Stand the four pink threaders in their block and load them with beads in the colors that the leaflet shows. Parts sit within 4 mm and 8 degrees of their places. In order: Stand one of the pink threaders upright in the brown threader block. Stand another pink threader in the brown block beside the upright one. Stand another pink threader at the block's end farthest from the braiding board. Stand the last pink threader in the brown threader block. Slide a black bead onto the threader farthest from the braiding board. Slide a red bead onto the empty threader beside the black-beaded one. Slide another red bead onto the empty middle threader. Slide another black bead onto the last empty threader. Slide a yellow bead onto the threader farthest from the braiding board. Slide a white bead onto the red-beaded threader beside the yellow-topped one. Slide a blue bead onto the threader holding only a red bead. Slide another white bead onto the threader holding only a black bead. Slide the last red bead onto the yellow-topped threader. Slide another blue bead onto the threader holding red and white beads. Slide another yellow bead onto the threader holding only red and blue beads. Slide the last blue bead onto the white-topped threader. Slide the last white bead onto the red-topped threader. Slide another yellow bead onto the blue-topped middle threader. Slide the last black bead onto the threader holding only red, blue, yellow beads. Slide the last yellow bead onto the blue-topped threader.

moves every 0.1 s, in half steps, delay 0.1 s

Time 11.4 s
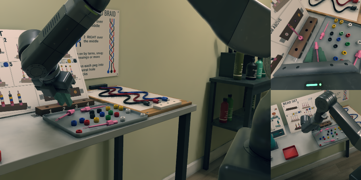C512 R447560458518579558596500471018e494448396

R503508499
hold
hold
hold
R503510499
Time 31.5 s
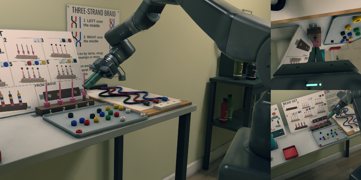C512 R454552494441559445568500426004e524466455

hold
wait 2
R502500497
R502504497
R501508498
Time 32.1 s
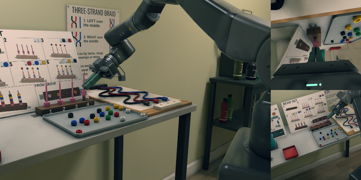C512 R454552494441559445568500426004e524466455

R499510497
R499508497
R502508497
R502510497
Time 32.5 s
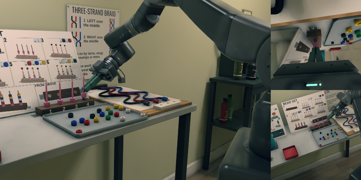C512 R454555494441559445568500426004e524467455

R501510498
R499510497500500500514
R501506498
hold
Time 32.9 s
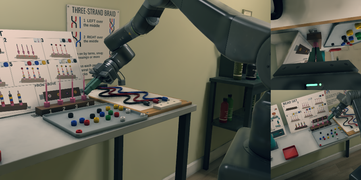C512 R454557494441559445568500426004e523469456

hold
R500498496
hold
hold
R503496499
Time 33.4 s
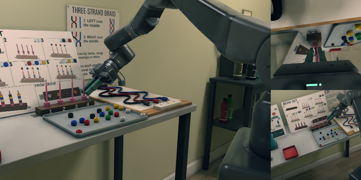C512 R454557494441559445568500426018e523469456

R512488507
R521478516503498499507
R528468515510488499500
R529464507516478501500
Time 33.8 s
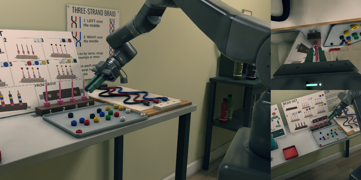C512 R457554497442560445569501428018e525468457

R523462486522466499500
R514462464527458498500
R503470447532456499500
R496480443533456500500
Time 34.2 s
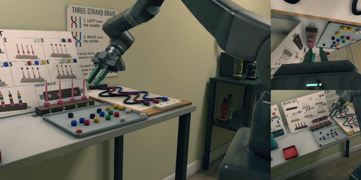C512 R461547492457570443585512449025e524462453

R492488441532454499500
R488492440532454499500
R485496441532456499500
R485502441532456499500
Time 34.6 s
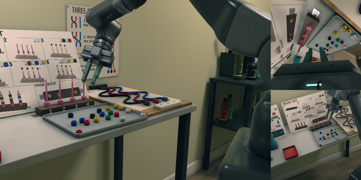C512 R459545480475583451597520485025e519452441

R485506441532454499500
R483508444532454499500
R482514446532456499500
R484520447532456499500
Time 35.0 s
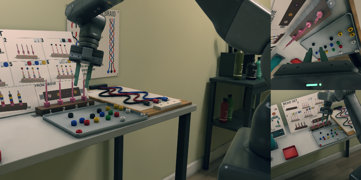C512 R455547468490593466595518523025e513445428

R483526452531456500500
R483534456531456500500
R486542465531458500500
R490544475529460499500
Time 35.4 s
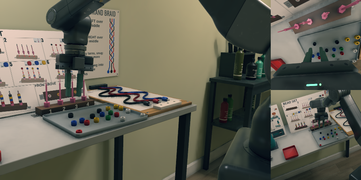C512 R451554458498599487582509557025e508441416

R494542487520472498500
R497536493512486500500
R501522498504494500500
R503510499
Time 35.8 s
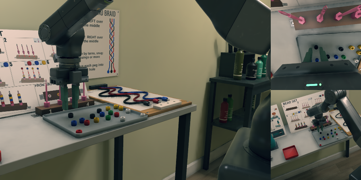C512 R450562456500600499570500571025e504442411

hold
hold
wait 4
R502498501
hold
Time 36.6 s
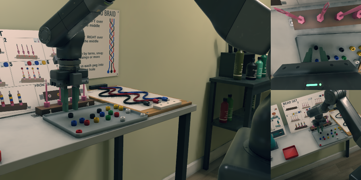C512 R450563456500600499570500571025e503443411

hold
hold
R503510499
R503520499
R503520499
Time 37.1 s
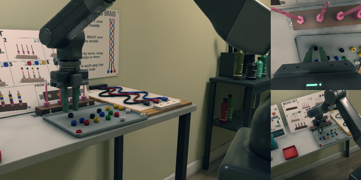C512 R450565456500600499570500571025e503444411

R501514498502500501488
R501510498
R501506498
hold
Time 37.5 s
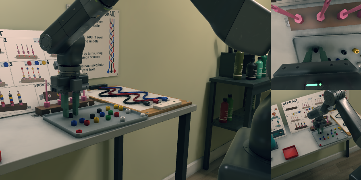C512 R450568456500600500570500571025e502445412

hold
hold
hold
hold
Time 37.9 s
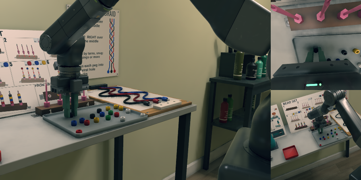C512 R450568456500600500570500571016e502446412

hold
R500480500
R499456502
R489430507
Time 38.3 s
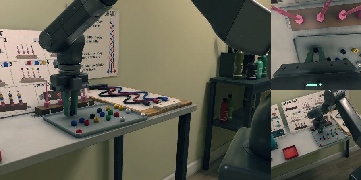C512 R450565456500600500570500571016e502445411

R474412512
R456408522
R441414529
R431430534
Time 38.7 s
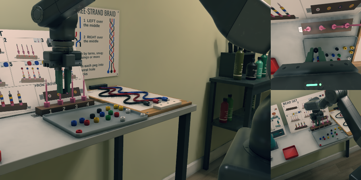C512 R442547460500600500570500571016e505441410

R430444536
R445468527
R465490518
R483500508
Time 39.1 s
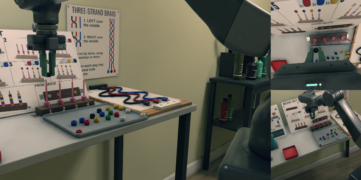C512 R429537466500600500570500571016e500448413

R496502502
hold
R501500498
hold
hold
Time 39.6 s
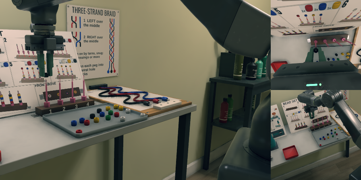C512 R427538467500600500570500571016e498451413

R503510499
R503522499
R501534498
R501540498
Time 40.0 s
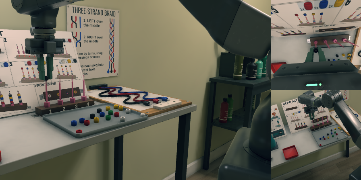C512 R427541467500600500570500571016e498452414

R501554498
R503564499
R503558499
R503542499500500500509
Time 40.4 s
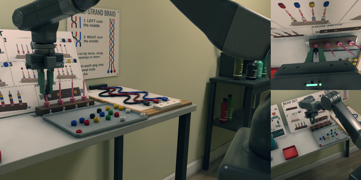C512 R427554467500600500570500571016e495456415

R501524498
R501510498
hold
hold
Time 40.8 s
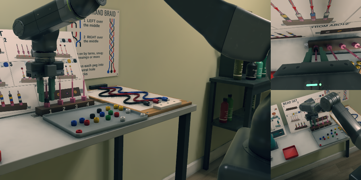C512 R428559467500600500570500571025e494459416

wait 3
R511488490
R522478481
R544472464
R564476451
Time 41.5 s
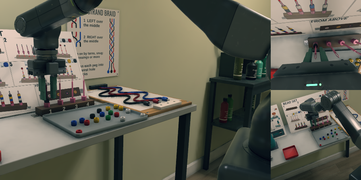C512 R431556464500600500570500571025e495456414

R577486442
R581500440
R582512441
R584518442
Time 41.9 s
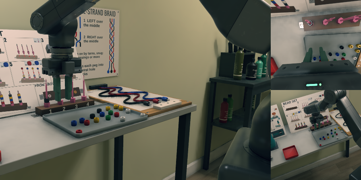C512 R447554452500600500570500571025e505440408

R579524446
R572526451
R553526465
R533522478
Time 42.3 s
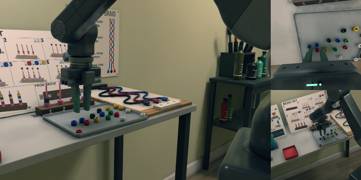C512 R463560441500600500570500571025e511432402

R515514491
R507506497
hold
hold
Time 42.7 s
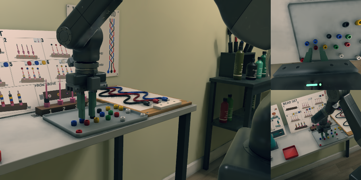C512 R466563439500600500570500571025e511432402

hold
R501510498
R501520498
R501522498
R502516501500500500488
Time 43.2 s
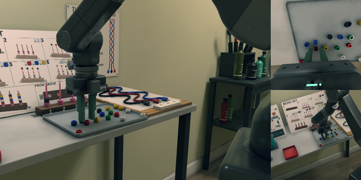C512 R466566439500600500570500571025e510433402

R502508501
R500504500
R501502498
hold
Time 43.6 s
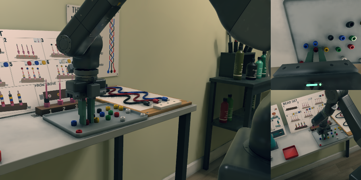C512 R466568439500600500570500571016e508435403

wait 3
R502484501
R497468505
R484450521
R471440538
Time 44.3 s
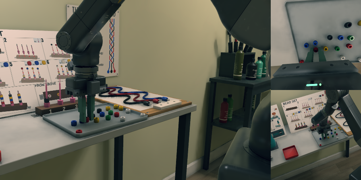C512 R466565440500600500570500571016e510433403

R459438554
R452442562
R449446565
R447450566
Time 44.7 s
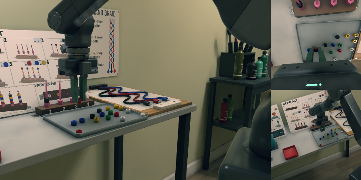C512 R457552450500600500570500571016e512433406

R444452569
R446456567
R448460567
R453468560
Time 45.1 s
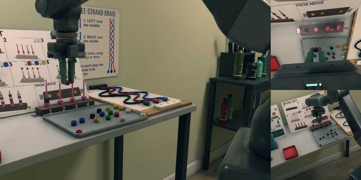C512 R445542465500600500570500571016e507440412

R465482544
R479492529
R491498514
R499502502
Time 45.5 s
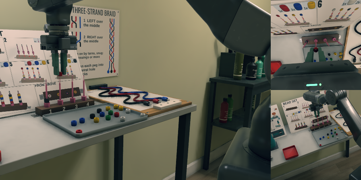C512 R437537476500600500570500571016e503448418

hold
hold
hold
R502510497
R503522495
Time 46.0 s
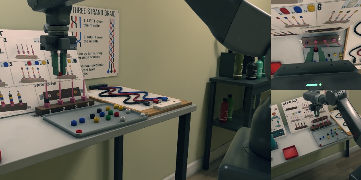C512 R436538476500600500570500571016e502449418

R503532495
R501540498
R503554499
R503566499
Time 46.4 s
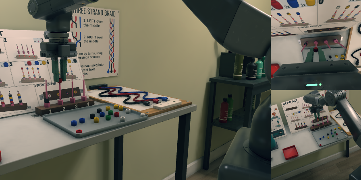C512 R436545476500600500570500571016e501451419

R501558498
R501544498500500500510
R501524498500500500509
R503510499
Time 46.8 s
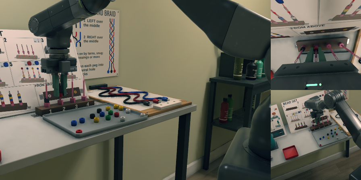C512 R436557476500600500570500571016e498456420

R503502499
hold
hold
hold
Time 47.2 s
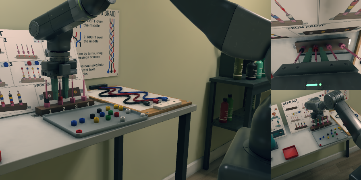C512 R437559476500600500570500571025e498457421

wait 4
R513494487
R530490474
R556488464
R580490460
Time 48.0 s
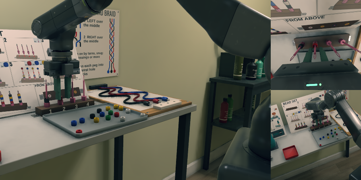C512 R441558472500600500570500571025e500453419

R596494464
R603500468
R606506475500500500500
R605510479
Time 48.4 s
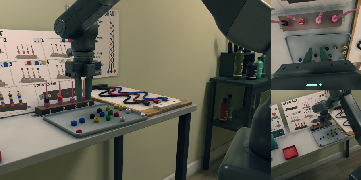C512 R462557465500600500570500571025e510439415

R603512483
R594514486
R572516491
R545518496
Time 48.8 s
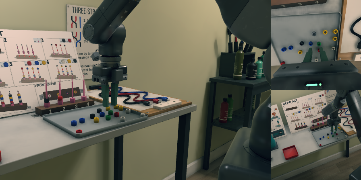C512 R483561462500600500570500571025e519431415

R521512497
R507506497
hold
hold
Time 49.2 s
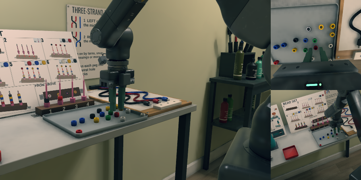C512 R487563461500600500570500571025e521431416

hold
R501510498
R501520498
R501520498
R501514498500500500488
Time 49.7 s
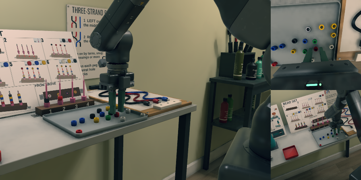C512 R487566461500600500570500571025e519432417

R501510498
R501506498
hold
hold
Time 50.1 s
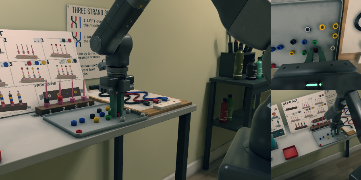C512 R487568461500600500570500571016e518434418

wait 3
R500484500
R493466503
R475450513
R456442524
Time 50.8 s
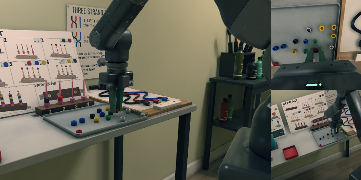C512 R486563462500600500570500571017e520432417

R441440534
R433442538
R428446539
R424450542
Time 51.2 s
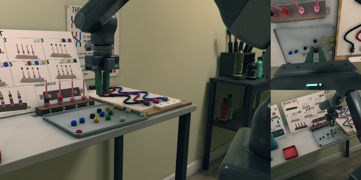C512 R472551470500600500570500571017e519432416

R424454542
R426456543
R428460542
R433466538
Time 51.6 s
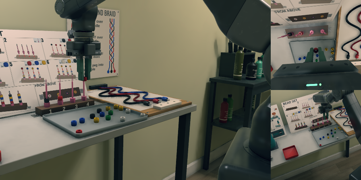C512 R455541479501600500570500571017e513439419

R450480527
R468494517
R486500508
R497502501
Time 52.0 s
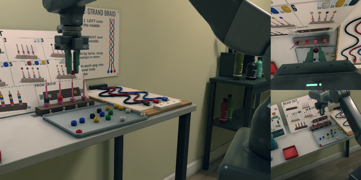C512 R445538485500600500570500571017e507447423

hold
hold
hold
R500510500
R500522500
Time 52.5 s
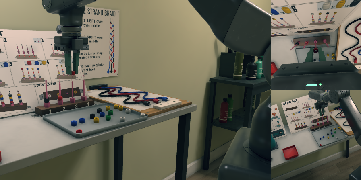C512 R445538485500600500570500571017e506448423

R501534498
R501540498
R501552498
R501564498
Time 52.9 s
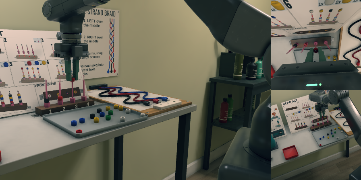C512 R445545485500600500570500571017e505450424

R501558498
R501542498502500501510
R501522498502500501509
R501510498
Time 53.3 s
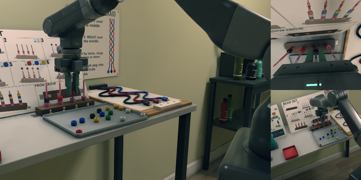C512 R445557485500600500570500571017e502455426

hold
hold
hold
hold
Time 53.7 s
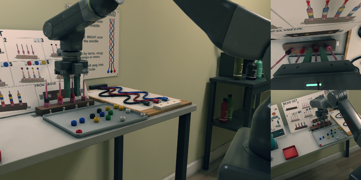C512 R445559485500600500570500571026e502456426

hold
R506482494
R513464491
R529450480
R547454471
R567480462
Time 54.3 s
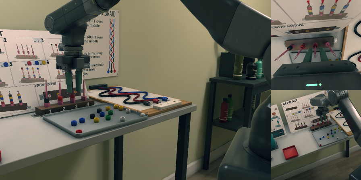C512 R448553483500600500570500571026e505450424

R580514456
R582540457
R573552463
R552548474
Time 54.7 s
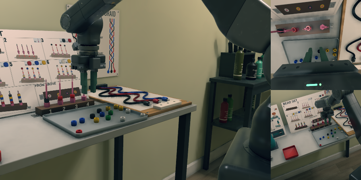C512 R464554474500600500570500571026e513439419

R528536485
R513522491
R505508496
hold
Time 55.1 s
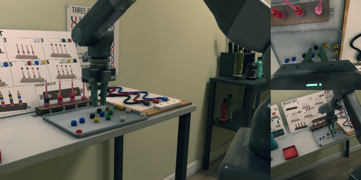C512 R471563471500600500570500571026e513439420

hold
R501510498
R501520498
R501520498
